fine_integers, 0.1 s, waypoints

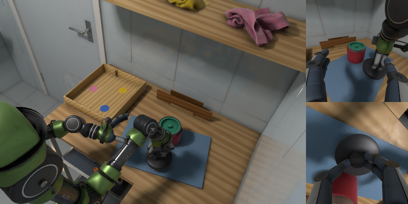R 550 -262 75, 0 0 -100, -76 65 0, 29, tips 0 -22 144, 12 24 146, -12 23 146. L 508 -126 182, 87 -44 -25, -45 -89 0, 126, tips 0 75 145, 12 -74 147, -12 -74 147. Base. Camera 40 -580 1071, 54 40 -74, 63 -77 5
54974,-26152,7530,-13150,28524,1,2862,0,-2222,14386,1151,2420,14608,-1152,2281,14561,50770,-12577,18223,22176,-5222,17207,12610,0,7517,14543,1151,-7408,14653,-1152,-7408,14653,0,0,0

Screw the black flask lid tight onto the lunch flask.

55914,-25777,15777,-13361,28482,10,1342,0,478,13186,1151,-80,13708,-1151,-19,13761,50859,-12622,18064,22339,-5226,17058,12610,0,7519,14542,1152,-7410,14652,-1151,-7410,14652,-15,16,-1
